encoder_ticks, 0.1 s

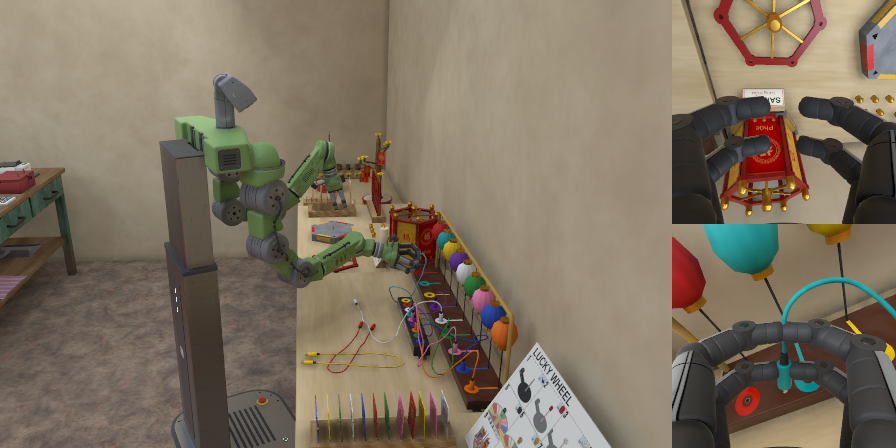R joints -21 1 29 67 97 63 -17, 694 -156 121, 85 -46 -25, -52 -79 -34, 0, tips 19 -5 128, 18 4 129, -18 10 129, -18 -11 129. L joints 6 -1 71 66 106 163 -10, 562 247 233, 29 3 -96, 33 94 13, 21, tips 19 18 131, 18 -18 131, -18 -19 131, -18 19 131. Torso joints 650. Base. Camera -488 -1856 1019, 41 84 -34, 90 -44 0
1804,2062,2378,2814,3153,2764,1850,0,19,-5,128,18,4,129,-18,10,129,-18,-11,129,2113,2035,2853,2794,3255,3905,1936,21,19,18,131,18,-18,131,-18,-19,131,-18,19,131,650,0,0,2048

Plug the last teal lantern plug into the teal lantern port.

1844,2085,2302,2782,2990,2595,1936,0,18,14,112,18,-27,100,-18,-21,103,-18,20,102,2113,2035,2853,2794,3255,3905,1936,21,19,18,131,18,-18,131,-18,-19,131,-18,19,131,650,0,0,2048
